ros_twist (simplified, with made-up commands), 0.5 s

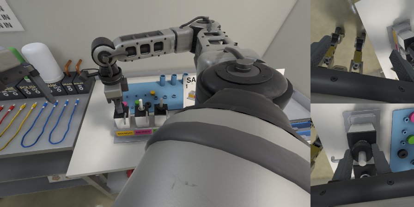R 363 -296 180, 0 0 -100, 68 -73 0, 35. L 396 -78 335, 0 0 -100, 0 -100 0, 110. Base. Head -61 46. Camera 80 -70 537, 34 -61 -72, -87 -49 0

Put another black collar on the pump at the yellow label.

right_twist: {linear: {x: 0.001, y: -0.002, z: -0.024}, angular: {x: 0.00, y: 0.00, z: 0.00}}
right_gripper: {position: 0.025}
left_twist: {linear: {x: 0.000, y: 0.000, z: 0.000}, angular: {x: 0.00, y: 0.00, z: 0.00}}
left_gripper: {position: 0.110}
cmd_vel: {linear: {x: 0.000, y: 0.000}, angular: {z: 0.000}}
head: {pan: 0.00, tilt: 0.00}
